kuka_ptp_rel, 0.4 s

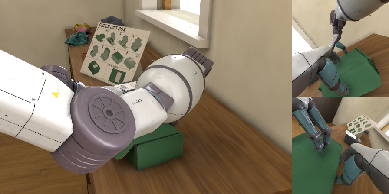R joints 69 19 -49 63 76 -71 -56, 808 -23 64, 0 0 -100, 14 99 0, 51, tips 22 22 153, 29 93 154, 6 93 155. L joints 32 18 -43 116 -19 -70 47, 650 -10 93, 39 -2 -92, -92 4 -39, 101, tips 21 3 153, 30 -118 155, 6 -118 155. Torso joints 514. Base. Camera 249 -772 535, 50 78 -38, 84 -54 -1

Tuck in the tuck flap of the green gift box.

R: PTP_REL {A1 -0.14, A2 -0.27, A3 -0.02, A4 -0.69, A5 0.02, A6 0.23, A7 -0.49}
R: GRIP(50.9)
R: SET_index({index_x 0.8, index_y 0.3, index_z 1.0})
L: PTP_REL {A1 -1.77, A2 -0.25, A3 -0.11, A4 -3.17, A5 -8.67, A6 8.39, A7 5.06}
L: GRIP(100.3)
L: SET_thumb({thumb_x 0.2, thumb_y -1.0, thumb_z 0.2})
